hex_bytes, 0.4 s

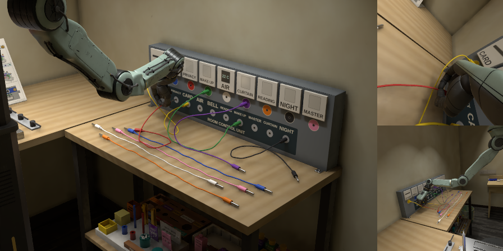R -106 763 1988, 15 99 9, -51 0 86, 0, tips 22 47 128, 25 65 131, 8 53 79, -14 51 70. Camera 1620, 0 39 92, 100 0 0

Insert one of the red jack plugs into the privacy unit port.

7788298137E689F733FF88008008008008008008018018208007F381E
